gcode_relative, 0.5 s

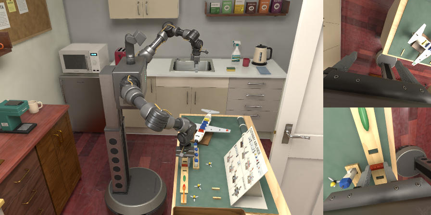R 421 -441 34, 0 0 -100, -100 4 0, 36. L 524 355 384, 0 0 -100, 0 -100 0, 110. Base. Camera 377 -1685 1080, -6 88 -46, 100 6 -2

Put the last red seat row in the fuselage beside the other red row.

T1 G91 G1 X10.5 Y23.4 Z61.0 A-0.4 B0.2 C14.7 S29.8
